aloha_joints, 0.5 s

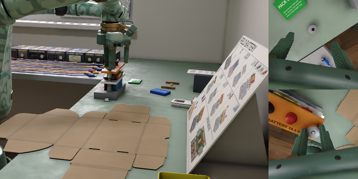R joints 120 13 -107 94 -102 91 -144, 499 -20 127, 0 0 -100, 23 -97 0, 25. L joints 106 40 -96 83 124 -102 -3, 593 239 93, 0 -1 -100, -98 -20 0, 78. Torso joints 219. Base. Camera 240 -1140 352, 29 92 -26, 96 -29 3
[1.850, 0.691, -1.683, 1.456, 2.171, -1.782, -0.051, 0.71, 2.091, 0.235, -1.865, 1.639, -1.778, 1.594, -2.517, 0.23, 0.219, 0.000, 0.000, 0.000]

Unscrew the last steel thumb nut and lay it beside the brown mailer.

[1.848, 0.691, -1.683, 1.455, 2.170, -1.781, -0.052, 0.71, 2.030, 0.251, -1.789, 1.641, -1.871, 1.673, -1.503, 0.40, 0.220, 0.000, 0.000, 0.000]
